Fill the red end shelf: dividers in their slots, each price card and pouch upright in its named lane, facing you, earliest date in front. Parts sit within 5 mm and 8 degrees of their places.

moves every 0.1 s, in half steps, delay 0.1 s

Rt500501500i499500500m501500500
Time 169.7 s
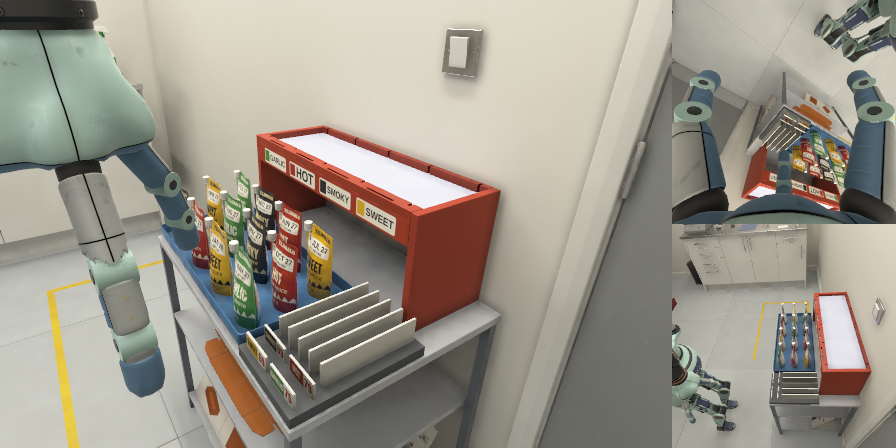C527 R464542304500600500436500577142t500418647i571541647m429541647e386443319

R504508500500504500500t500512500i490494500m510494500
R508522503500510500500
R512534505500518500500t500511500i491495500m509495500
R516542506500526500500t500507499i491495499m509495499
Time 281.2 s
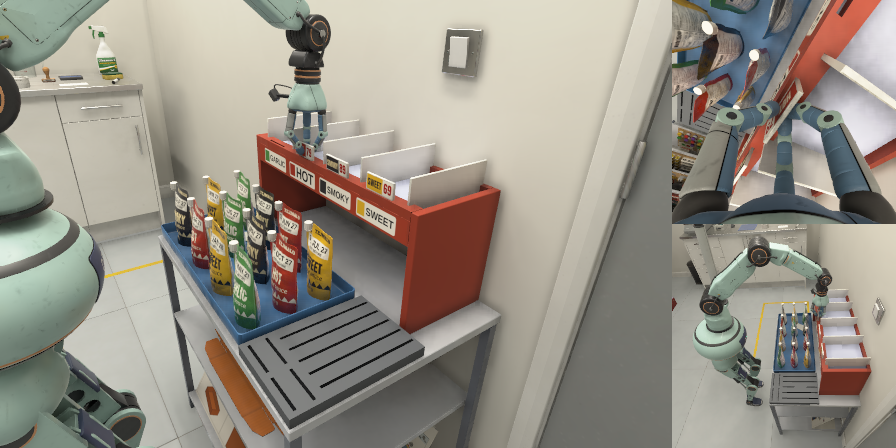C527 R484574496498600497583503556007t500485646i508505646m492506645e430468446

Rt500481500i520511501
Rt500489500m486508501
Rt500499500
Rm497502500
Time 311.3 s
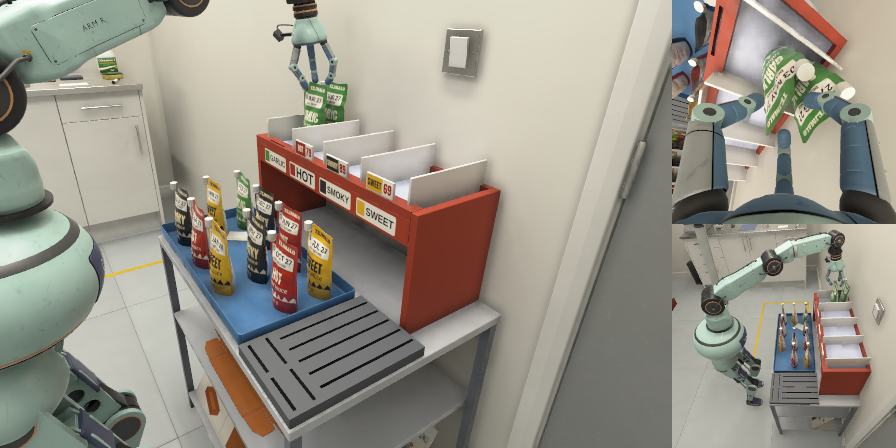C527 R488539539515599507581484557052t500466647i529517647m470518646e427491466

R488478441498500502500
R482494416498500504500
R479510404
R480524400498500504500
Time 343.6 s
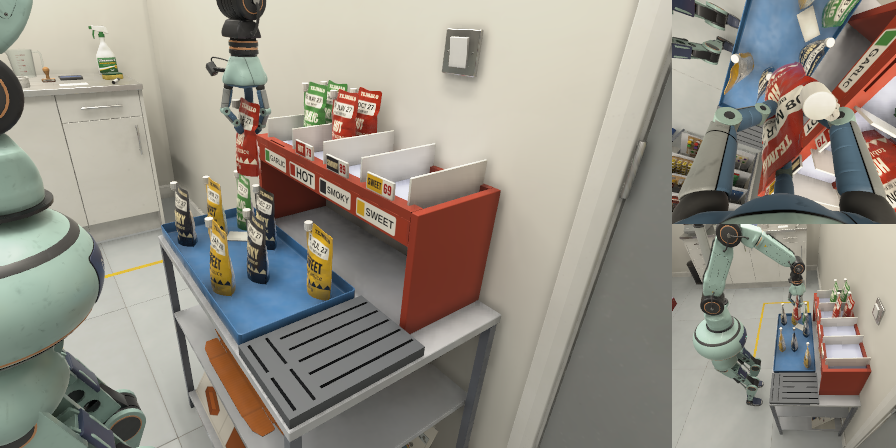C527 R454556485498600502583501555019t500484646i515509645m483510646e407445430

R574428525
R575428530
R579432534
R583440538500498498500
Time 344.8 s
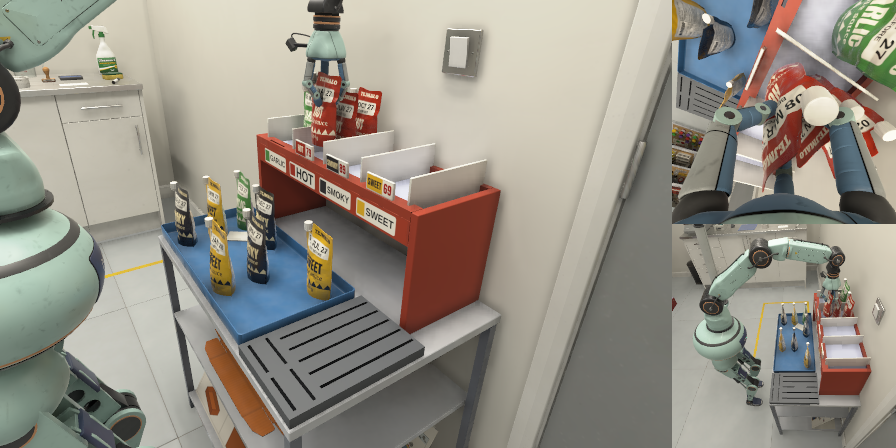C527 R495549504498600501582501557019t500484646i515509645m483510646e431470446

R500528500
R500510500500498500500
hold
hold
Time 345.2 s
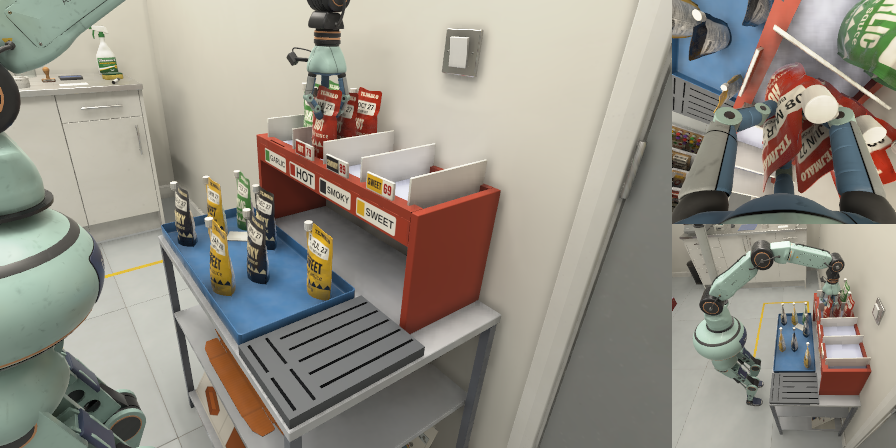C527 R495554504499600501582500557019t500484646i515509645m483510646e433472447

hold
hold
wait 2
R496498498i491494496
R494500495
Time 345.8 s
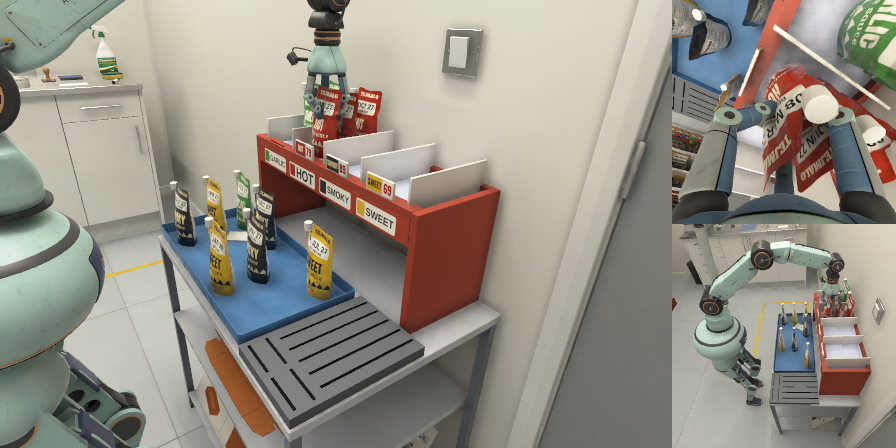C527 R495554504499600501582500557019t500484646i515509645m483510646e433472447

R496502498
R498506498
R498512498t500509496
R500514500
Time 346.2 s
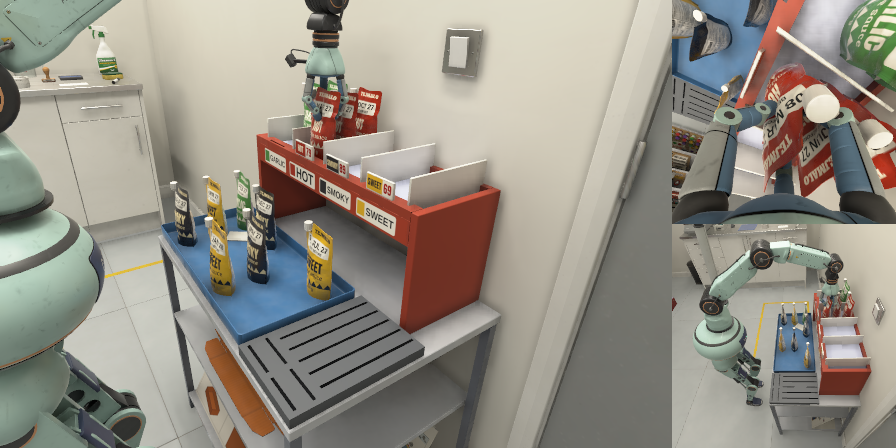C527 R494555504499600501582500557019t500484646i515509646m483510646e432471446

R500508500
hold
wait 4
R500502500t500506497i493496496m508495496
Rt500496499i502501499m500500499
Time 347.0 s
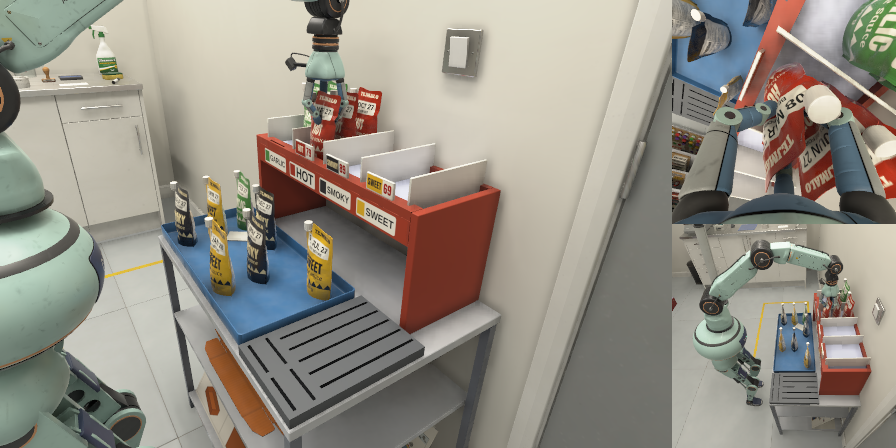C527 R494557503499600501582500557018t500484646i514509645m484510646e432472447

Rt500486500i512506501m490505500
Rt500483500i514508501m488507500
Rt500485500i514508501m488507500
Rt500492501i508504501m493504501
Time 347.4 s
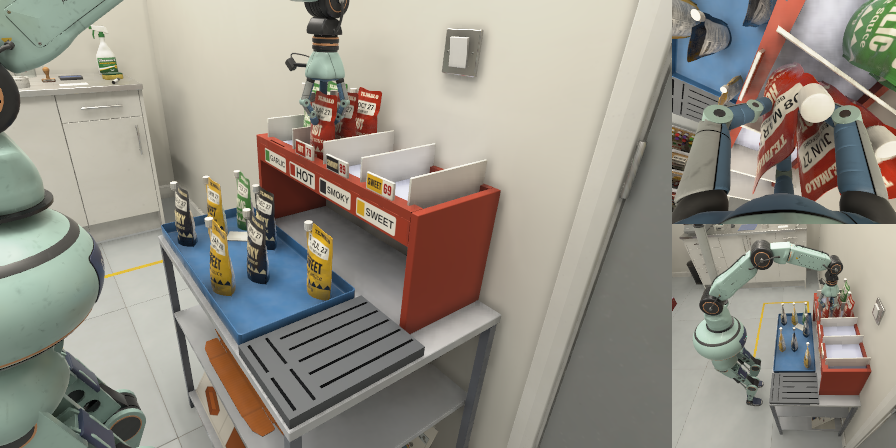C527 R494557503499600501582500557037t500473646i523513646m477513646e432472447

Rt500498500i503502500
Rt500501500
Ri499500500m501500500
hold
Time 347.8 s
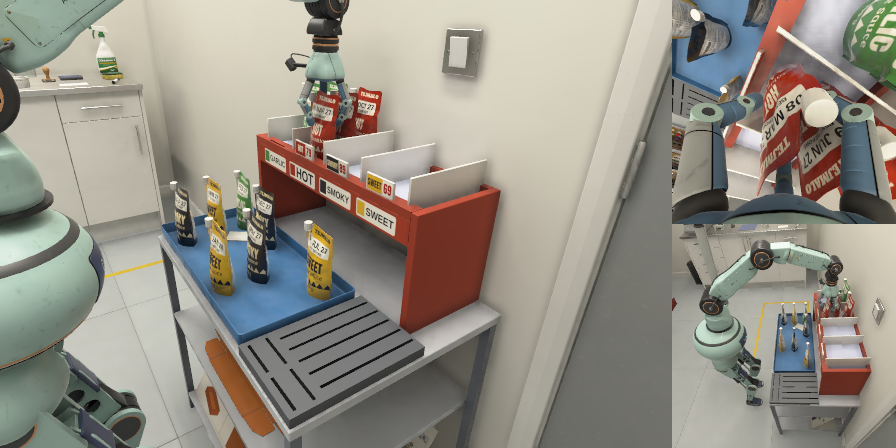C527 R494557503499600501582500557053t500465647i530517647m470517647e432472447

hold
hold
hold
R500482500
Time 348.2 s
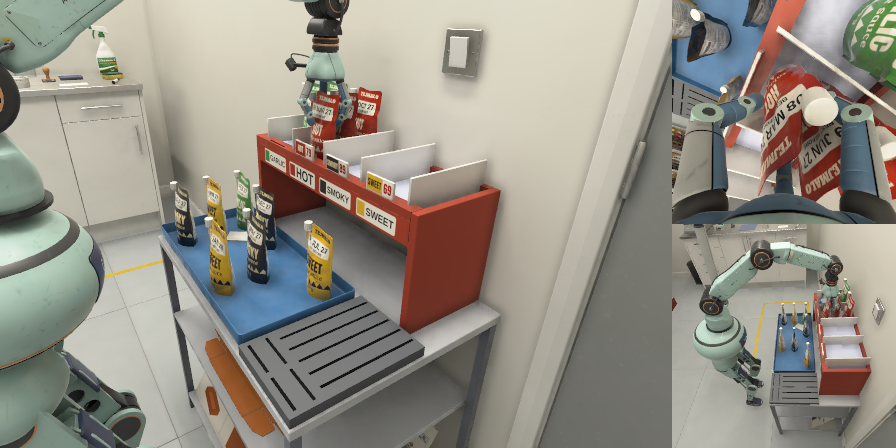C527 R494557503499600501582500557052t500466646i529517647m471517647e432472447

R500466500
R500456500
R500452500
R500448500
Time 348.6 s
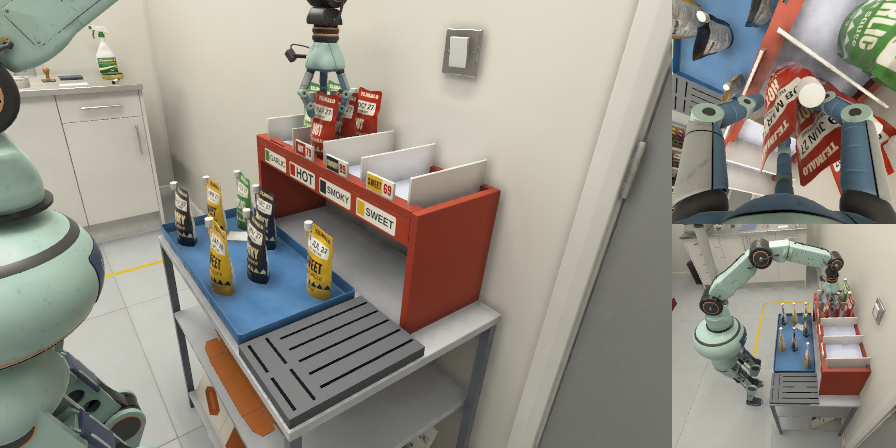C527 R494551504499600501582500557052t500466646i529517647m471517647e432470446

R498448500
R494448499
R484450500
R460464502
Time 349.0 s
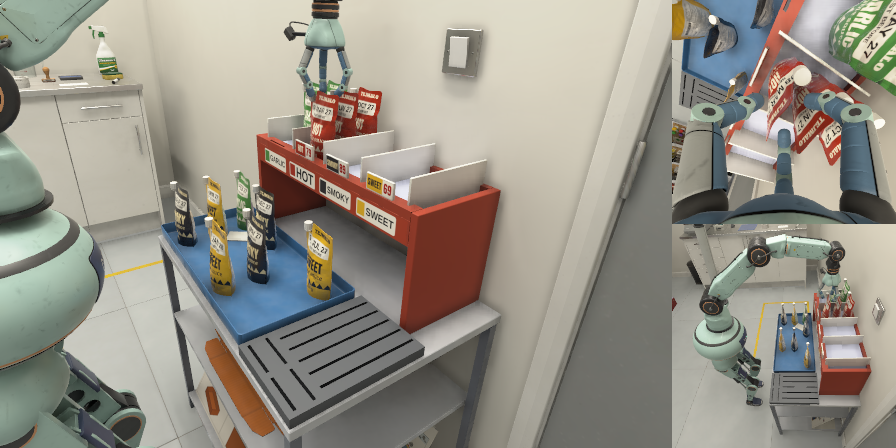C527 R494539503499600501582500557052t500466646i529517647m471517647e430468445

R433484503
R417514504
R415544506
R425566507
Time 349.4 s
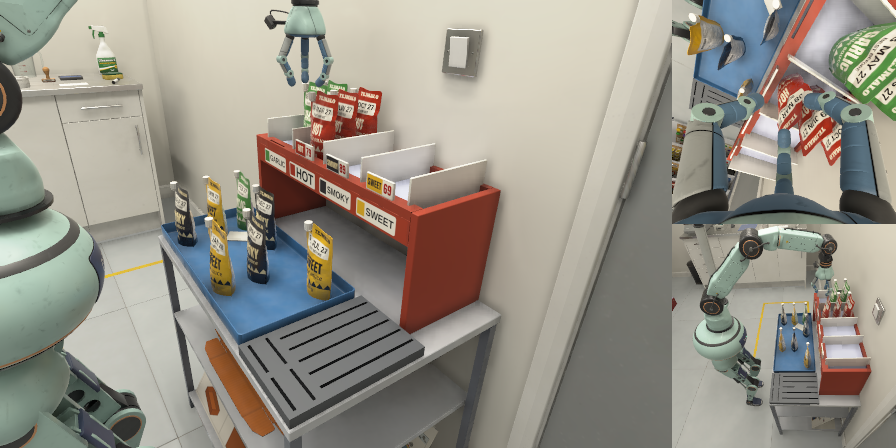C527 R481536504499600501582500557052t500466646i529517647m471517647e421459442

R435580506498500500500
R445590505
R453594503
R459596504500500500500
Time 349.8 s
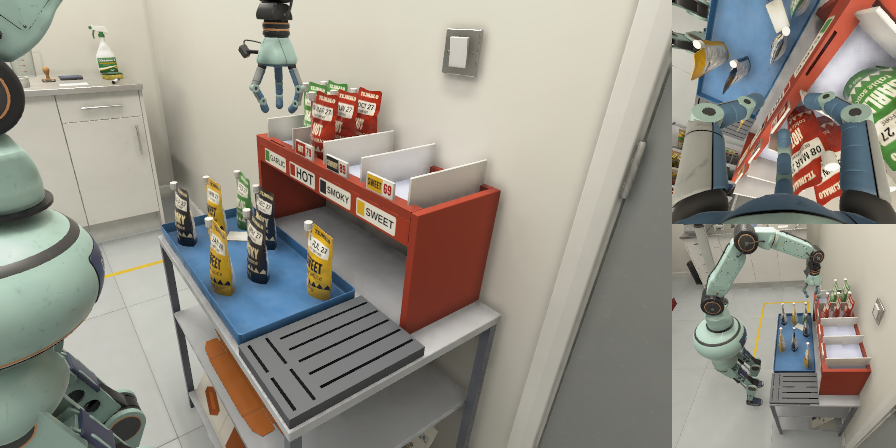C527 R466553505499600500582500557052t500466646i529517647m471517647e416456443

R466600503
R472602503
R478600502
R484596500500500500500
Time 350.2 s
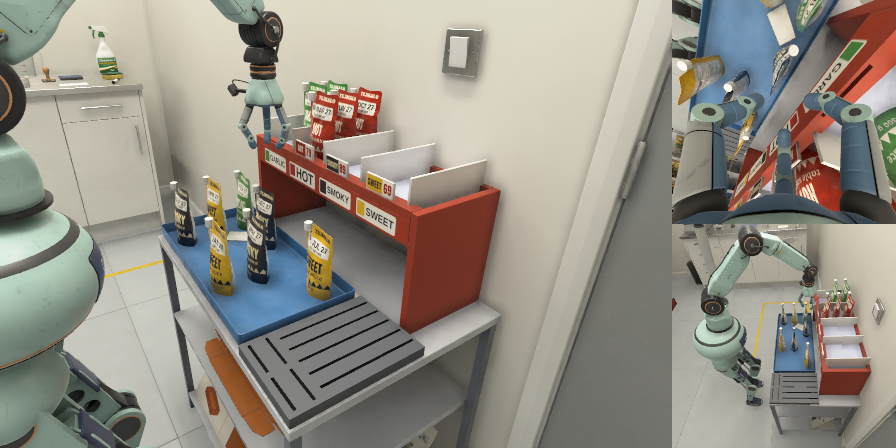C527 R458575506500600500582500557052t500466646i529517647m471517647e417461449

R490588501
R494568501
R498544500500500498500
R500522500
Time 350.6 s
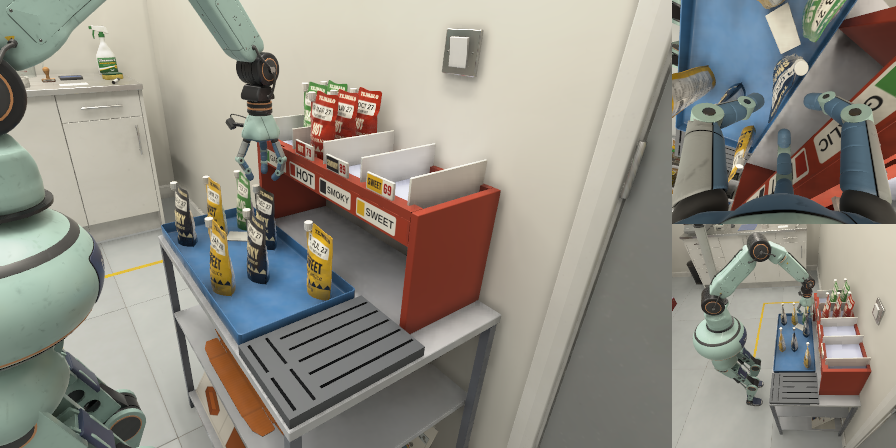C527 R456594506499600500582501557052t500466646i529517647m471517647e421469455

hold
hold
hold
hold
R504514502500496500500
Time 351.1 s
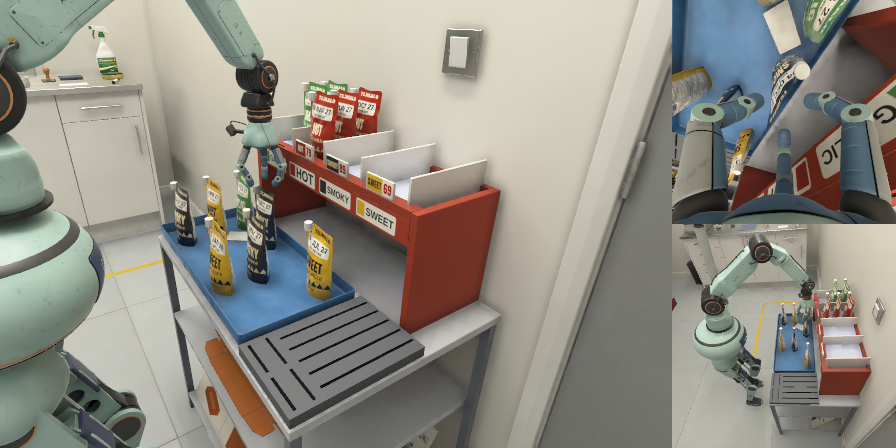C527 R456597506500600500582500557052t500466646i529517647m471517647e421471456

R508530505500492500500
R508546505
R504556502500498500500
R500558502
